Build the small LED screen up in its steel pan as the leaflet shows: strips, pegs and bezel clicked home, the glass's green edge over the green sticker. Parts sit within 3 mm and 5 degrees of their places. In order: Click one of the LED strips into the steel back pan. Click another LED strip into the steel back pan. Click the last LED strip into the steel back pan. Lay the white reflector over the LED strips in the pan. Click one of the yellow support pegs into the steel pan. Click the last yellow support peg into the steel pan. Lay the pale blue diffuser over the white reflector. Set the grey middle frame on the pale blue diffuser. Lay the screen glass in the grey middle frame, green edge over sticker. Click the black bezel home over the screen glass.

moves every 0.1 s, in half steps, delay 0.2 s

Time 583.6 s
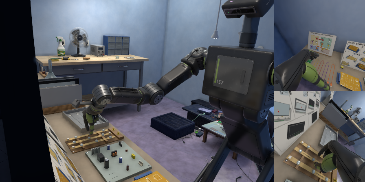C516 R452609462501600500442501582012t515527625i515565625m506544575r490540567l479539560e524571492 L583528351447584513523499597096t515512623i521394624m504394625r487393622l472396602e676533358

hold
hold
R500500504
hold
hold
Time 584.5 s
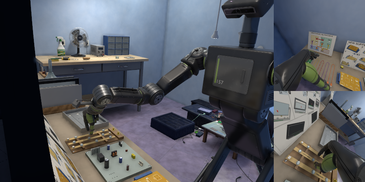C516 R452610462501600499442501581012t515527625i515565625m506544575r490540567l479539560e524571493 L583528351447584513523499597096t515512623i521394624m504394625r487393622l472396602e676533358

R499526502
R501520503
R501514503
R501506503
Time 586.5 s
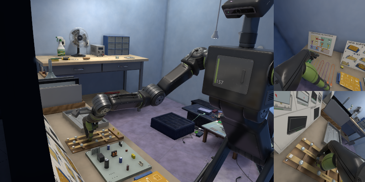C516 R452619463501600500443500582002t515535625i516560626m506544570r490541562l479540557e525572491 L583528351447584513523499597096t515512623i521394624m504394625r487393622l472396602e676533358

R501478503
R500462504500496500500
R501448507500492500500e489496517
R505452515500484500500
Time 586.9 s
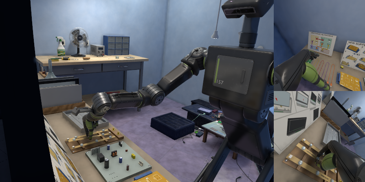C516 R452616463501600500442500582002t515535625i516560626m506544570r490541562l479540556e525572492 L583528351447584513523499597096t515512623i521394624m504394625r487393622l472396602e676533358

R505468524498474499500
R505484530499466497500
R505488530500462500500
R507490531500462500500
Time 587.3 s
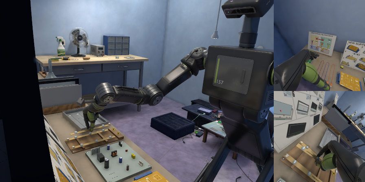C516 R452608466501600500431501572002t515535625i516560626m506544570r490541562l479540556e524574498 L583528351447584513523499597096t515512623i521394624m504394625r487393622l472396602e676533358

R508490529498462499500
R508488529498464499500
R507488531500464500500
R507488531500462500500
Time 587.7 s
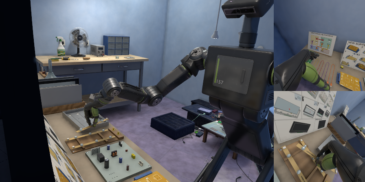C516 R453605472501600500413501549002t515535625i516560626m506544570r490541562l479540556e525580511 L583528351447584513523499597096t515512623i521394624m504394625r487393622l472396602e676533358

R508488529498462499500
R506490522498472499500
R502494512
hold
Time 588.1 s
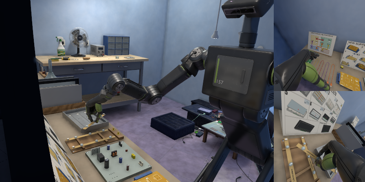C516 R455603478501600500403501524002t515535625i516560626m506544570r490541562l479540556e527582524 L583528351447584513523499597096t515512623i521394624m504394625r487393622l472396602e676533358

R500500500500500500500
hold
R501498503 B502496500
B508486500
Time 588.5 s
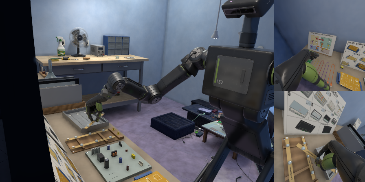C516 R455603478501600500402501521002t515535625i516560626m506544570r490541562l479540556e527582526 L583528351447584513523499597096t515512623i521394624m504394625r487393622l472396602e676533358

B516472500
B522461500
B524456499
B523459499
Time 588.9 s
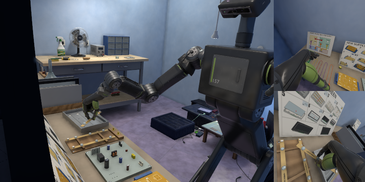C516 R447602482500600500402500521002t515535625i516560626m506544570r490541562l479540556e521582529 L577528354446583513523499597096t515512623i521394624m504394625r487393622l472396602e669533360

B518468500
B509483501
hold
hold
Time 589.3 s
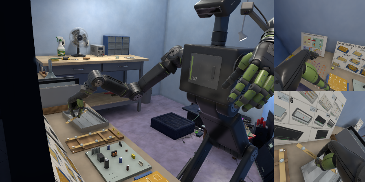C516 R428604491502600499402502522002t515535625i516560626m506544570r490541562l479540556e503582537 L556528364448584513523499597096t515512623i521394624m504394625r487393622l472396602e652533369

hold
hold
hold
hold
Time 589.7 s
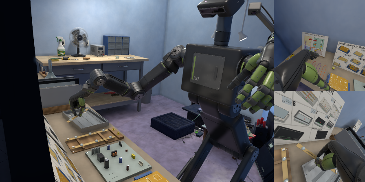C516 R431602490501600500402501521002t515535625i516560626m506544570r490541562l479540556e502583538 L560528362447583513523499597096t515512623i521394624m504394625r487393622l472396602e652532370

hold
hold
hold
R501498503500498500500
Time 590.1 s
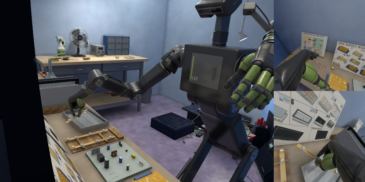C516 R430603490501600500402501522002t515535625i516560626m506544570r490541562l479540556e502582538 L558528363447584513523499597096t515512623i521394624m504394625r487393622l472396602e651533369

R497504512500486500500
R494510521500472500500
R493512527500466500500
R495510528497466501500
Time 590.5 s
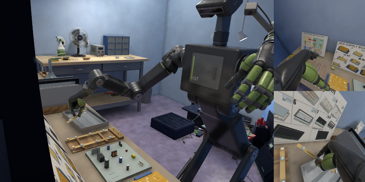C516 R429604492501600500401501515002t515535625i516560626m506544570r490541562l479540556e502583540 L558528362447584513523499597096t515512623i521394624m504394625r487393622l472396602e651533369

R496510526497466501500
R494510526500466500500
R495510524500466500500
R494512526498466499500
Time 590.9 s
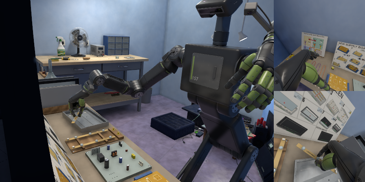C516 R428606497501600500401501489002t515535625i516560626m506544570r490541562l479540556e504582550 L558528363447584513523499597096t515512623i521394624m504394625r487393622l472396602e651533369

R496512526498464499500
R496510526500464500500
R494510526500466500500
R494512526500466500500
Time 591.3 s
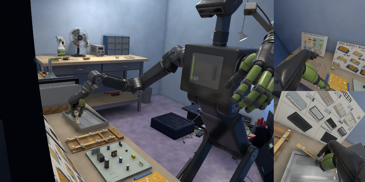C516 R426609502502600500407502463002t515535625i516560626m506544570r490541562l479540556e505580558 L558528363447584513523499597096t515512623i521394624m504394625r487393622l472396602e651533369

R495510524497466501500
R495508524497468501500
R498504516500480500500
hold
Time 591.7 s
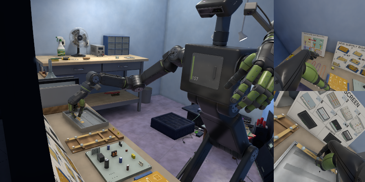C516 R425612507501600500420501441002t515535625i516560626m506544570r490541562l479540556e505577563 L558528363447584513523499597096t515512623i521394624m504394625r487393622l472396602e651533369

hold
hold
R502498501
hold
R503498499
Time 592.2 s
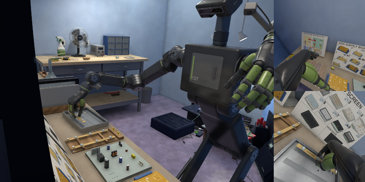C516 R424613509501600500423501436002t515535625i516560626m506544570r490541562l479540556e505576564 L558528363447584513523499597096t515512623i521394624m504394625r487393622l472396602e651533369

hold
hold
hold
R507510505502498505500
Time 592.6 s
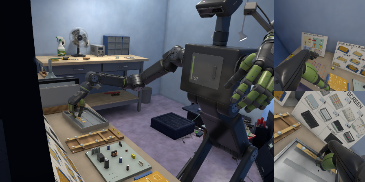C516 R425613509501600500423501436002t515535625i516560626m506544570r490541562l479540556e505576564 L558528363447584513523499597096t515512623i521394624m504394625r487393622l472396602e651533369

R511524509503498508500
R510526508504498506500
R505518504
R502512501
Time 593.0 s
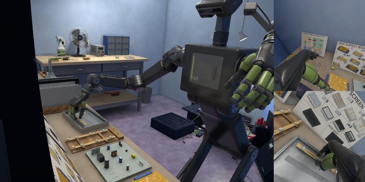C516 R426616510498600502424500435002t515535625i516560626m506544570r490541562l479540556e507577566 L558528363447584513523499597096t515512623i521394624m504394625r487393622l472396602e651533369

R502510501
hold
hold
Rt501503499
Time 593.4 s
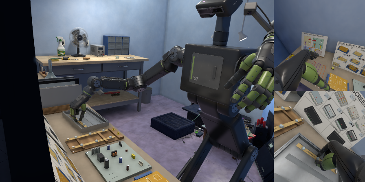C516 R426619510497600503424500435002t515535625i516560626m506544570r490541562l479540556e508578566 L558528363447584513523499597096t515512623i521394624m504394625r487393622l472396602e651533369

Rt500501500i500499500
Rt500499500i500501500
Rt500497500i500503500
Rt500495500i499505500
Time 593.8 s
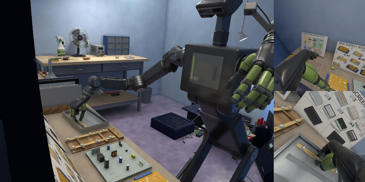C516 R426619510497600503424500435002t515535625i516560626m506544570r490541562l479540556e508578566 L558528363447584513523499597096t515512623i521394624m504394625r487393622l472396602e651533369

hold
Ri499504500
Rt500497500i499504500
hold
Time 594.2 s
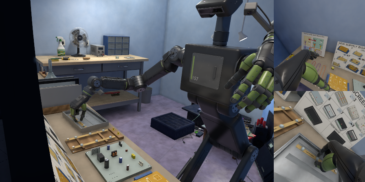C516 R426619510497600503424500435008t515531624i515563625m506544570r490541562l479540556e508578566 L558528363447584513523499597096t515512623i521394624m504394625r487393622l472396602e651533369

hold
Rt500498500i500502500
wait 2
R502496501t500502500i500499500m500499504r500499504l500499503
R502490501t500504500i500497500m500499502r500500502l500499502
R500482500r499500500l500499500
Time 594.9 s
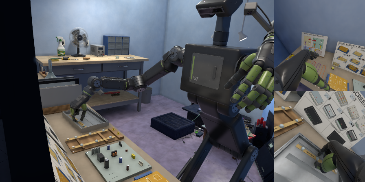C516 R426619510497600503424500435011t515529624i515565625m507544570r490541562l479540556e508578566 L558528363447584513523499597096t515512623i521394624m504394625r487393622l472396602e651533369

R500476500m500501498l500500498
Rt500497500i500501500m500500502r500500502l500500502
R501492503t500497500r500500502l500500502
Rm500500502r500500502
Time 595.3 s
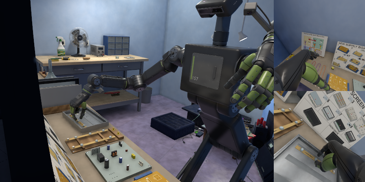C516 R426616510497600503424500435006t515532624i515563625m507543571r490540563l478539557e507577566 L558528363447584513523499597096t515512623i521394624m504394625r487393622l472396602e651533369

Rm500501501r500500501
Rt500505500i500496500l501500501
R500500500497502497500
R498502499496504494500i500496500
R500502500495502496500t500504500i500496500
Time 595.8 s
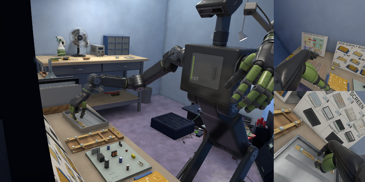C516 R426616510497600503424500435008t515531624i515564625m507544574r490540566l478539559e507577566 L558528363447584513523499597096t515512623i521394624m504394625r487393622l472396602e651533369

Rt500503500i500496500
R501498503t500504500i500495500
Rt500504500i500495500
R502502501t500504500i501495500
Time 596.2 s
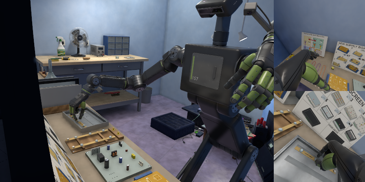C516 R426616510500600500423500436000t515536624i516558625m507544574r490540566l479539560e507577565 L558528363447584513523499597096t515512623i521394624m504394625r487393622l472396602e651533369

R502508501t500504500i501495500
R502508501t500501500i500498500
R500504500t501506498i501493498m500500499r500500498l500500498
R498502499t501507498i501492498m500500497r500500497l500500497
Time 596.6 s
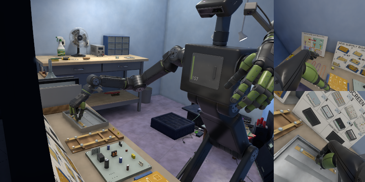C516 R426617510500600500423500436000t515540624i517553626m507544574r490540566l479539560e507578565 L558528363447584513523499597096t515512623i521394624m504394625r487393622l472396602e651533369

R496502498
R496502498m500500497r500500497l501500497
R494502498t500506499i500497499m500500497r500500497
R494502498t500506499i500499500m500500499r500501499l500501499
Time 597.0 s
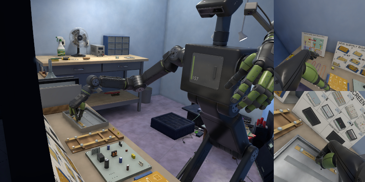C516 R425618510500600500423500436000t515540625i517550625m507544571r490540564l479539557e506578565 L559528363447584513523499597096t515512623i521394624m504394625r487393622l472396602e651533369

R496502498t500505499m500500501r500500501l500500501
R500504500t501510497i501493498m500500501r500501500l500500501
R502508501i501495498
R502514501m500500499l500501499
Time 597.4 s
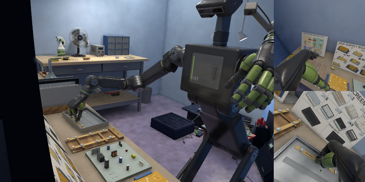C516 R424618509500600500423500436000t515539625i517550625m507544570r490541562l479540556e506578563 L559528363447584513523499597096t515512623i521394624m504394625r487393622l472396602e651533369

R502522501i501495498m500500498r500500499
R502528501501500498500t501510497i501493498r500500498l500501498
R502532501m500500498
Rm500500498
